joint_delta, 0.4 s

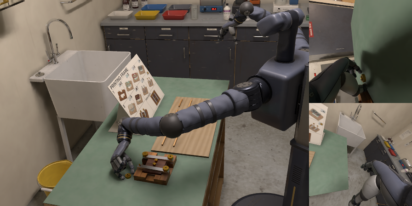R joints 97 54 -63 107 -106 97 -131, 537 -247 293, 0 0 -100, 100 0 0, 96, tips 15 -12 123, 21 106 124, 4 106 125, -13 107 122, -28 104 102. L joints 74 73 -96 73 48 -110 70, 337 670 13, -76 5 -65, -5 -100 -2, 20, tips 15 -22 125, 15 -71 125, 6 -43 74, -10 -40 66, -22 -39 60. Torso joints 656. Base. Camera -607 1228 966, 68 -54 -50, -65 -75 -8

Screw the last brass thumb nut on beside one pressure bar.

R500500500500500500500500 L500500500499500501501487t501491500i500509501m500499500r500500500l500500500 B500500500
